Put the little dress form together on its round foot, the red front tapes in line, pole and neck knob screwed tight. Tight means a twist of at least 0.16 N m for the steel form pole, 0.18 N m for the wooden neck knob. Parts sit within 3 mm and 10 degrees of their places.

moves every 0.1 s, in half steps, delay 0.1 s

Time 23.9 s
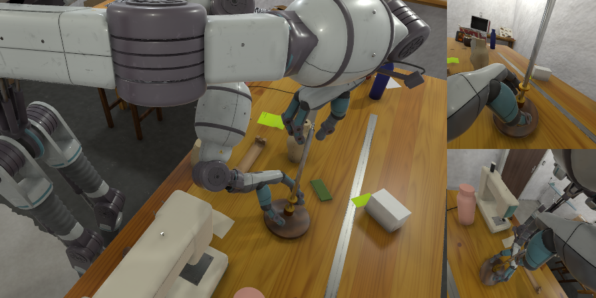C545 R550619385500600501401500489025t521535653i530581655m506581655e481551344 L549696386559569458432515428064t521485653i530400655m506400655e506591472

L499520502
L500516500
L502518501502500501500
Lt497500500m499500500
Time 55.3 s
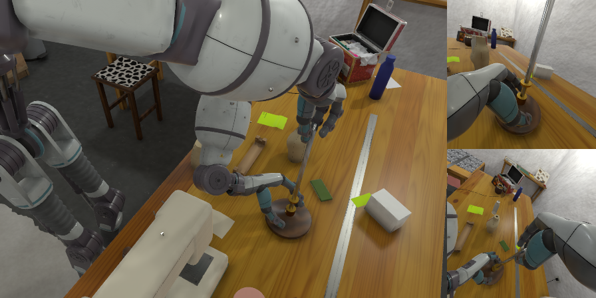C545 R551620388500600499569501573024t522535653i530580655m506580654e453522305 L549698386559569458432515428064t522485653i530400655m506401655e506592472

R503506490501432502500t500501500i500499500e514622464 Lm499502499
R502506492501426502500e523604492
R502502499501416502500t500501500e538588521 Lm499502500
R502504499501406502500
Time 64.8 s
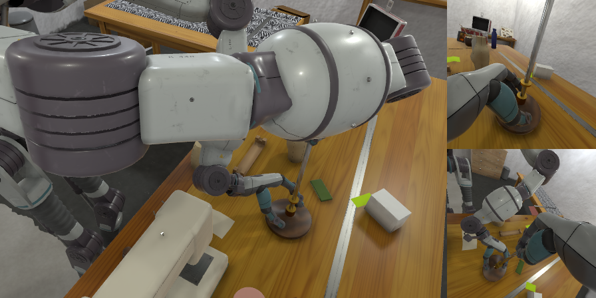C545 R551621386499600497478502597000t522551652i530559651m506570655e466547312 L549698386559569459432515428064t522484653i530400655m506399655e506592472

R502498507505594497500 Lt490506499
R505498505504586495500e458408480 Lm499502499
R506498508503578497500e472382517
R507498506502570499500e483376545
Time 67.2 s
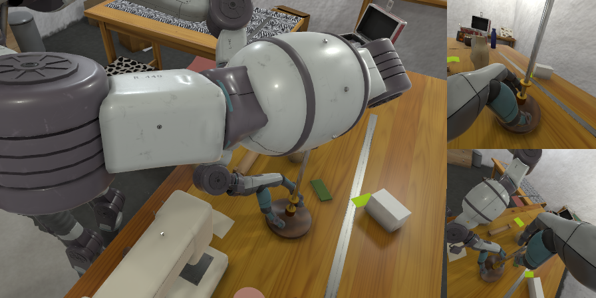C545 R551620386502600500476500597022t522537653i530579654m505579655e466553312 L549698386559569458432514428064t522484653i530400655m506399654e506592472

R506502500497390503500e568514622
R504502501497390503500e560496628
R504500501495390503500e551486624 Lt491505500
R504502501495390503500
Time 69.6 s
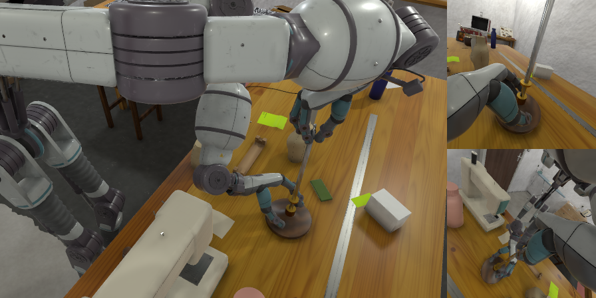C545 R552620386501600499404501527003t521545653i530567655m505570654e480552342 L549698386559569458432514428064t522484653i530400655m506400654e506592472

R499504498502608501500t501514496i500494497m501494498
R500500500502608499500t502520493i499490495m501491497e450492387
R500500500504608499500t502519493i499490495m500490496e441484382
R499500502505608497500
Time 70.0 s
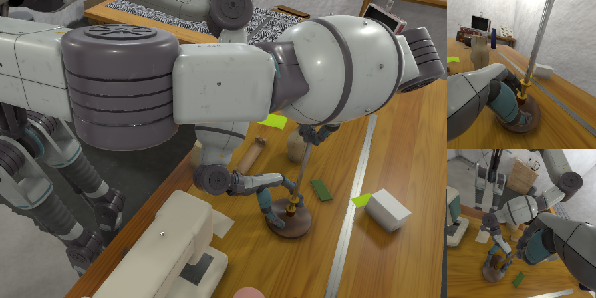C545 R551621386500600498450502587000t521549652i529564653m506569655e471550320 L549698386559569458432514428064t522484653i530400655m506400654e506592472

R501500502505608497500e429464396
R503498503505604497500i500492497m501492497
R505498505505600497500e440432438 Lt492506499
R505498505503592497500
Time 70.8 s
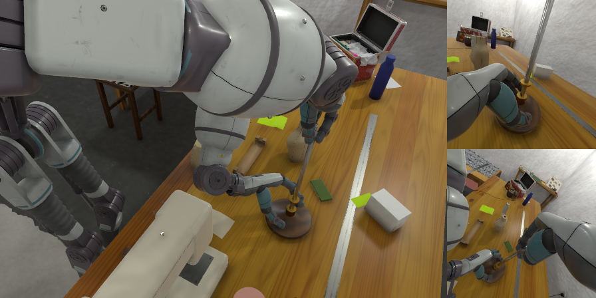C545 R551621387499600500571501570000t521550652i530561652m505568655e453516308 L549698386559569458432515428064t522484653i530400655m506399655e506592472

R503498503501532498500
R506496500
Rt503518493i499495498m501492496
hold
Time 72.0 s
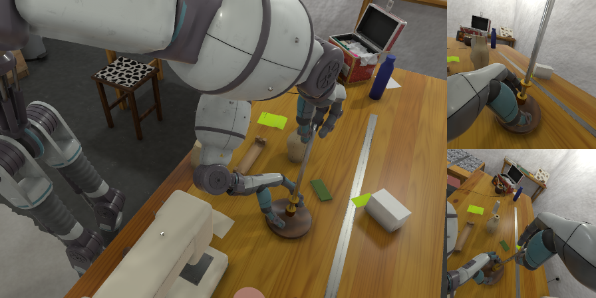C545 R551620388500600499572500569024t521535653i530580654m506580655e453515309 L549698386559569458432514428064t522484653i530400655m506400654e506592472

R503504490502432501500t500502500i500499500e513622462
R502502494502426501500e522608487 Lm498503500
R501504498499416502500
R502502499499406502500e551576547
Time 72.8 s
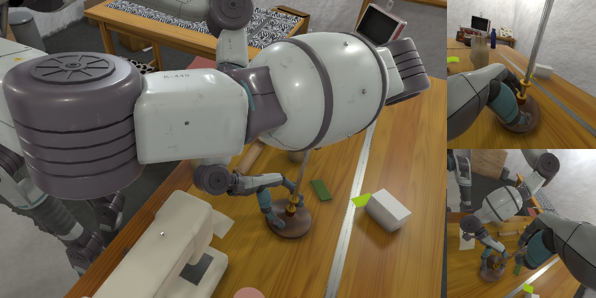C545 R551620386502600501458500591022t521537653i530579655m506579655e466553312 L549698386559569458432515428064t522484653i530400655m505399654e506592472

R504502501497390503500e559498626
R504500501495390503500e549486623
R504504501495390503500e538488610 Lm500503500
R506500502496392501500
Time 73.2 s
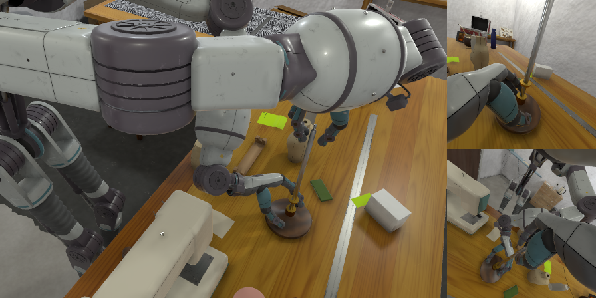C545 R552621386501600502403501525022t521537653i530579655m506579655e480553340 L549698386559569458432515428064t522485653i530400655m505400654e506592472

R506500502496408501500e517480561
R504500501495430503500e510474540
R502500499496458501500
R502502499498482501500 Lt492505500
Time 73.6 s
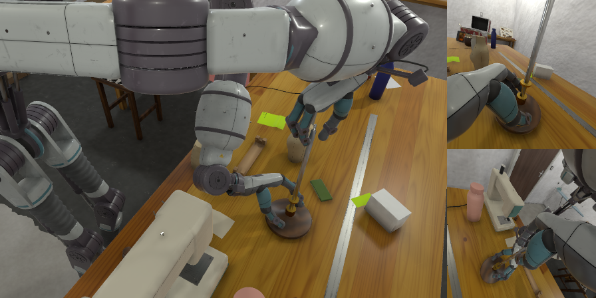C545 R553621386500600501404500474022t521537653i530579655m506579655e482549349 L549698386559569458432515428064t522485653i530400655m506400654e506592472

hold
hold
hold
hold
R502504499500502500500t500502500i500497500m500497500
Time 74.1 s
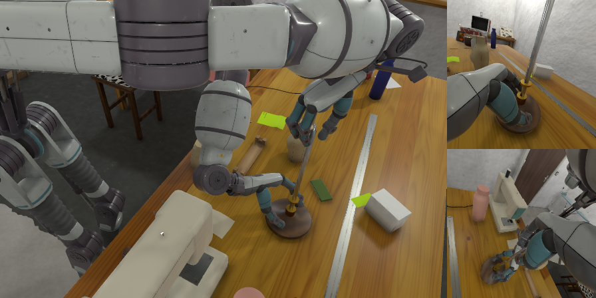C545 R553620386500600500404500472022t521537653i530579655m506579655e482549349 L549698386559569458432514428064t522484653i530400655m506400655e506592472

Rt500504500i500495500m500495500 Lt492505499
R502502499500504500500t500504500i500495500m500495500
R502502499500504500500t500504500i500495500m500494500 Lm498503499
R502502499500506500500t500504500i500495500m500494500
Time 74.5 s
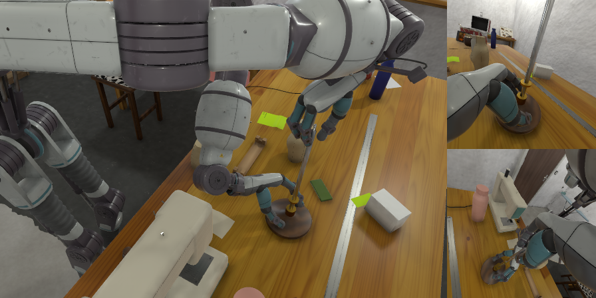C545 R553620386500600500403500474013t521541653i530574655m506574655e482549349 L549698386559569458432515428064t522484653i530400655m506400654e506592472

R502502499500512500500t500504500i500494500m500494500
R501502498500528500500t500504500i500494500m500494500e499504496 Lm499503500
R501502498500548500500t500504500i500494500m500500499
R501502496502574501500t500500499i500499500m500498499e491512466
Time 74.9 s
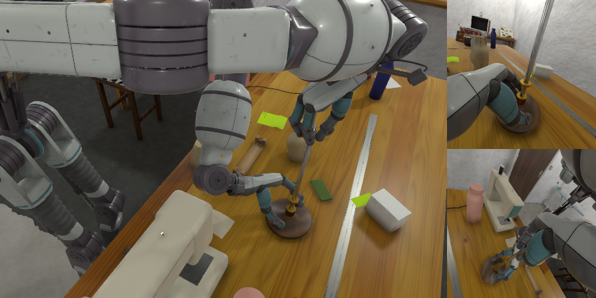C545 R552620386501600499401500489003t522545653i530568655m505568656e481550347 L549698386559569458432515428064t522485653i530400655m506400654e506592472

R499506498502594501500t501507498i500495498m501495498
R499504496502604501500t501515495i500491496m501492497e474508414 Lt492504500
R499504498502608501500t502520493i500488495m501491496
R500502500502610499500i499491496e451492385
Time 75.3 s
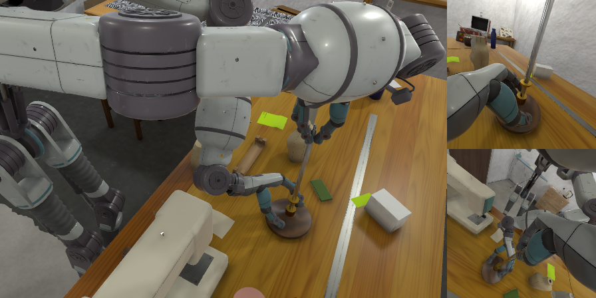C545 R552621386500600499410501544000t522547653i530564654m506568655e478552337 L549698386559569458432515428064t522484653i530400655m506400654e506592472

R500502500504608499500i499491496e439482382
R499500502505608497500m501491496
R501500502505608497500e429466396
R503500503505604497500
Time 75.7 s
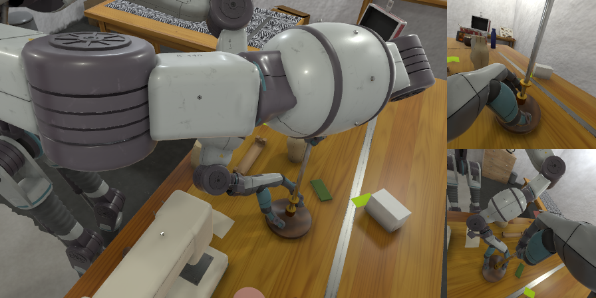C545 R551621386500600498477502597000t522550652i530559652m506568655e464547310 L549698386559569458432515428064t522484653i530400655m506399654e506592472

R503498505505600497500e440430440
R503498505505590497500
R505498505503580497500e466398497 Lm499504500
R507498506501574498500 Lt492506499
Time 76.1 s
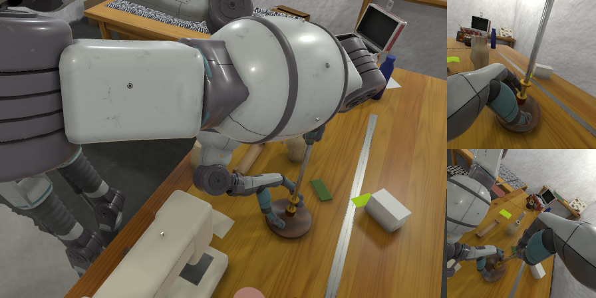C545 R551621387499600499545501589000t522549652i530559652m506568655e454530303 L549698386559569458432515428064t522484653i530400655m506399654e506592472

R507498506501566498500e490378553
R505498505501556498500e496386569
R506498502501534498500
hold
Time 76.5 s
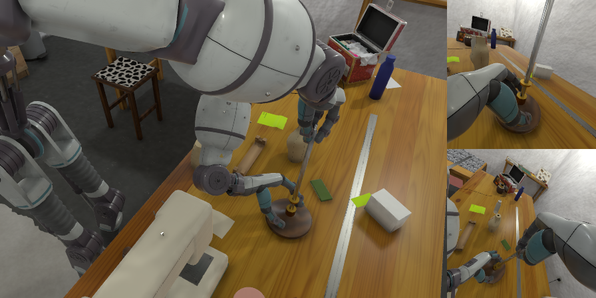C545 R551621387499600500579501561000t522549652i530558652m506568655e453508314 L549698386559569458432515428064t522484653i530400655m506399655e506592472

hold
hold
hold
R506498502500498500500t501511496i500501500m500495497e498508491
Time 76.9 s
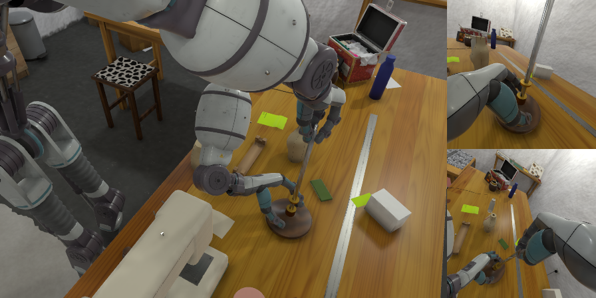C545 R551621387500600500581500559000t522549652i530558651m506568655e453507315 L549698386559569459432515428064t522484653i530400655m506400655e506592472

R506498502500496500500t500499499i500511502m500504498e497520481 Lm500504499
R506498500500492500500t499489501i500518503m500508499e498534470
R504500499500474500500t499487502i500520503m500510500
R503506497499456502500t499490501i500515502
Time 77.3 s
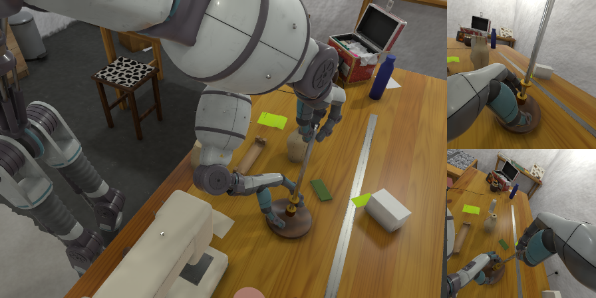C545 R551620388500600500579500561005t522544652i530567653m506572654e453510312 L549698386559569458432515428064t522485653i530400655m506400654e506592472

R503508490499440502500t500495500i500505500
R503502490500432500500t500499500e513622462
R502504494502426501500t500501500e522604489 Lt491504500m499503500
R502504499501416502500i500499500
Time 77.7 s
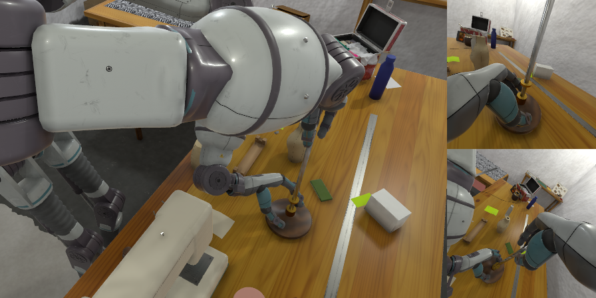C545 R551620387501600499544500590024t521535653i530580654m506580655e455539300 L549698386559569458432515428064t523484653i530400655m506400654e506592472

R503506497499406504500t500501500e551578547 Lm498504500
R503506497499396504500e562556575
R503504497499392504500
R502504499499390504500e571530611
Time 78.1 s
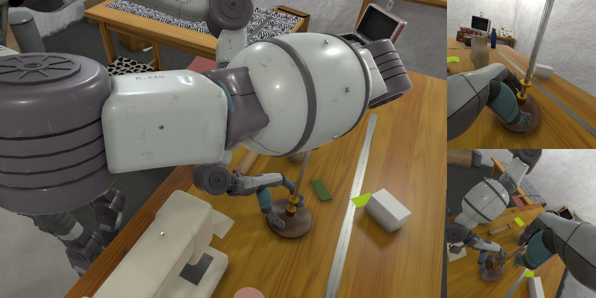C545 R551620386501600500487501599023t521536653i530579654m506580655e463550308 L549698386559569458432515428064t522484653i530400655m506399655e506592472

R504504501499390504500
R506502502497390503500e561500627
R504504501497390503500e549488623 Lt492505499
R504498501495388503500
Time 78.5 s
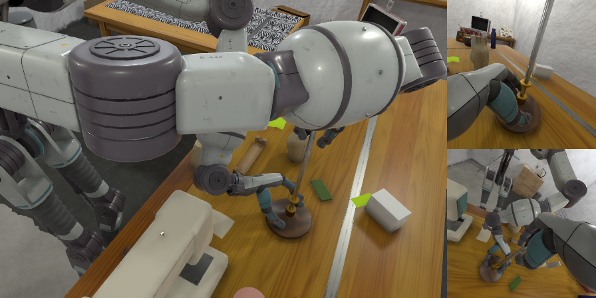C545 R552621385501600501420500561022t521537653i530579654m506580655e476555330 L549698386559569458432515428064t522484653i530400655m506399655e506592472

R504500501496390501500e528484587
R504504501495408503500
R504500499495430503500e510474540
R502500501498458501500 Lm499503499
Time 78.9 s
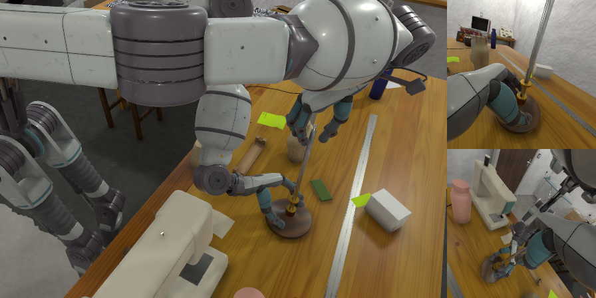C545 R553621386501600501401501485022t521537653i530579654m506580655e482550348 L549698386559569458432515428064t522485653i530400655m506400655e506592472

R502500501498482501500
hold
hold
Rt500501500m500498500
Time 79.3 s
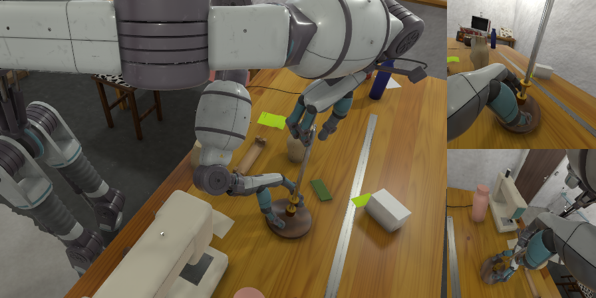C545 R553621386500600500404500472022t521537653i530579654m506580655e482549349 L549698386559569458432515428064t522484653i530400655m506399654e506592472

R502502499500502500500t500505500i500496500m500495500
R502502499500504500500m500494500
R502502499500506500500t500505500i500496500m500494500
R502502499500506500500t500505500i500496500m500494500 Lm500504500
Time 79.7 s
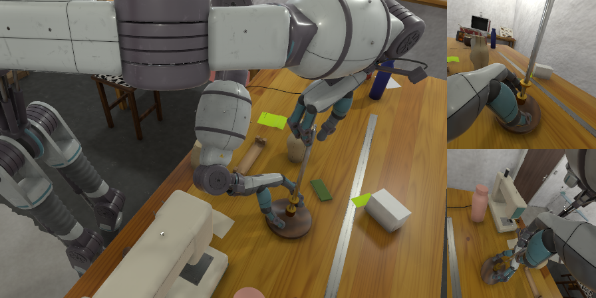C545 R553621386500600500403500475013t521541653i530575654m506574655e482549349 L549698386559569458432515428064t522484653i530400655m506399654e506592472

R502502499500510500500t500505500i500496500m500494500
R501502498500528500500t500505500i500495500m500494499 Lt492504500
R501502498502548501500t500505500i500495500m500499499e497510482
R501504496502574501500t500500499i500495500 Lm499504500
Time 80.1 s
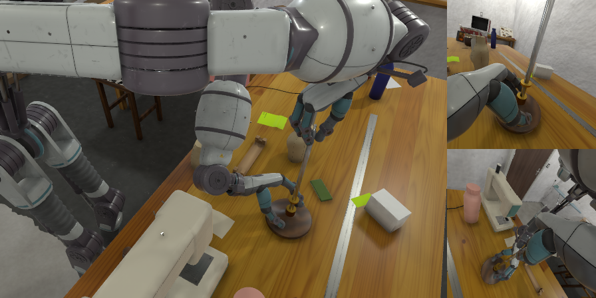C545 R553620386500600500400500494003t521546654i530570655m505569655e482551347 L549698386559569458432514428064t522484653i530400655m506400654e506592472

R499504496500594500500t500499499i500495500e483510439
R497504495502606501500t501507498i500497499m500496499
R499502498502608499500t502519495i499491496m501493498e460498396
R501502498504608499500t503528490i499486493m501490496 Lt492504499
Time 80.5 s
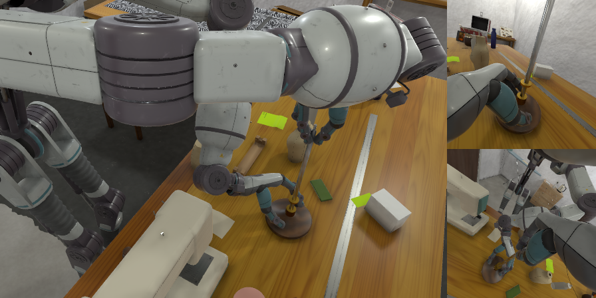C545 R552621386500600498421501561000t522549653i530565654m505569655e476552332 L549698386559569458432514428064t522484654i530400655m506400655e506592472

R499500502504608499500t503528488i499485492m501489494e441482384
R499502502504608499500i500486493m501487493
R501500504505608497500m501487494e431462398 Lm499504500
R503498505505604497500t503526489m501488495
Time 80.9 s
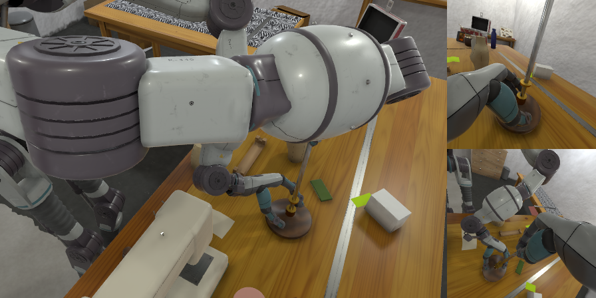C545 R551621386499600498487502599000t522552652i531562652m505567654e464547310 L549698386559569459432515428064t522484653i530400655m506399655e506592472

R502498507505600497500e440432438
R502500509505590497500
R504498509503580497500e466400495
R505498512501574496500e481378532 Lt491506500m499505499
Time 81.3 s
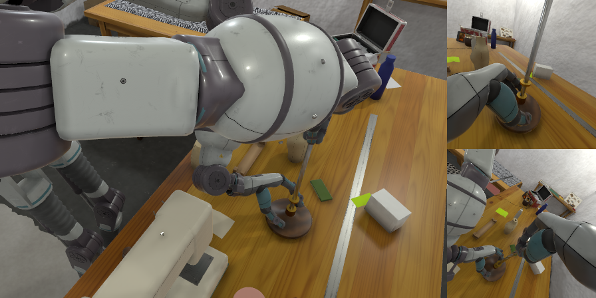C545 R551621386499600499551501586000t520555651i531561652m506562652e454530303 L549698386559569458432515428063t523483653i530400655m506399655e506592472

R506498510501566496500e488376553
R506498508501556496500e495384571
R505498504501534498500e499420558
hold
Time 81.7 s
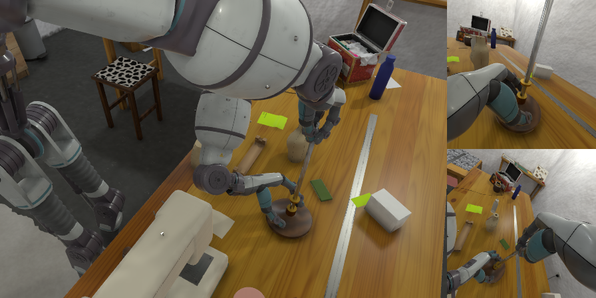C545 R551621387500600500580500560000t519555651i531561651m506562652e453508314 L549698386559569458432514428063t523483653i530400655m506399655e506591472

Lm499505499
R508498500501500498500 Lt490507499
hold
Lt489507499m499505499
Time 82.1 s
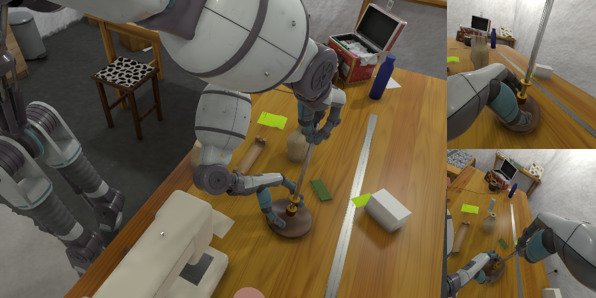C545 R551621387500600500581500559000t519555651i531561652m506562652e453507315 L549698386559569458432514428063t523483653i530400655m505399655e506592472

R507498504500500500500
R507498504500504500500 Lt489507499
R507498504500508500500e502484517
R507500506500516500500e502464538 Lm500505499
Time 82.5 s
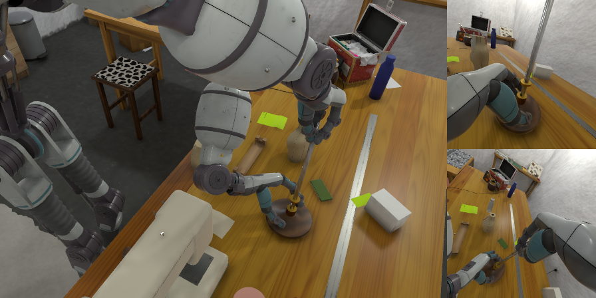C545 R551621387500600500583500556000t519555651i531561652m506563652e453506317 L549698386559569458432514428064t523484653i530400655m505399654e506591472

R505500505500524500500e504452555
R505500505500528500500e504458553
R507498504500532500500e502470538 Lt488508499
R508500502500534500500e503484526
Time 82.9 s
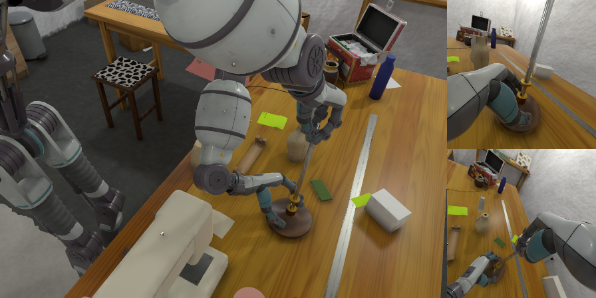C545 R551621387499600500592500539000t518555651i531561652m506562652e454498326 L549698386559569458432514428063t523484653i530400655m506400654e506591472

R508500502498536499500e501492511
R510498503499538498500e506510500
R507506504500538500500e511528484
R512498503501538498500i498490496e506526479 Lm498502500
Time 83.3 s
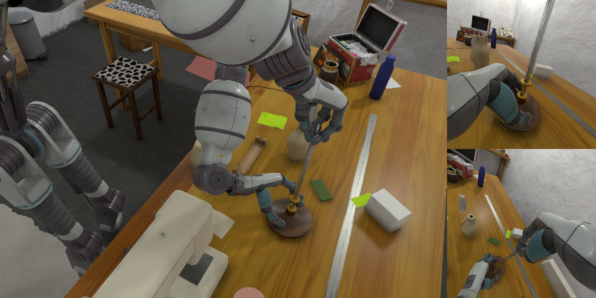C545 R551621387500600500599500516000t518556651i531560651m506563652e454498326 L549698386559569458432514428062t522483653i530400655m507402654e506592472

R510504501500554500500e519534493
R510502501498576499500e529518531 Lm499501500
R512502501498592499500i498489495e537502568
R514502504498600499500m501494497e548528561 Lm498500501
